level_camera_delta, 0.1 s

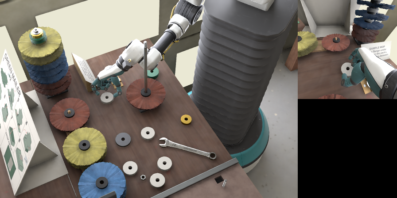R -172 1213 906, -8 87 -50, -99 -2 12, 35, tips 15 12 112, 15 82 113, 6 44 74, -10 41 66, -22 39 60. Base. Camera 1242, 0 81 59, 100 0 0

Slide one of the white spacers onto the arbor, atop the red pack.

R500509501500504500499t500500500i500500500m500500500r500500500l500500500 B500500500
